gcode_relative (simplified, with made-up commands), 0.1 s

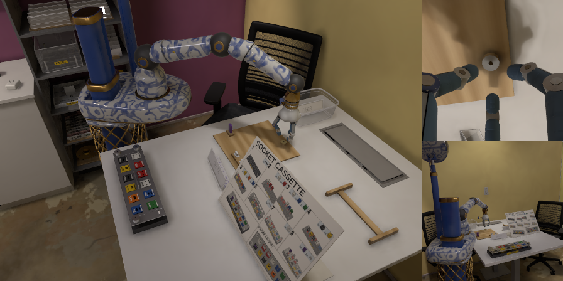R 679 -121 72, 0 -1 -100, 98 -20 0, 40, tips 0 -28 146, 24 14 146, -24 14 146. Base. Camera 489 -1253 962, -10 76 -64, 99 11 -2

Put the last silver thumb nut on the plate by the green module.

G91 G1 X0.0 Y0.0 Z0.0 A0.0 B0.0 C0.0 S40.0
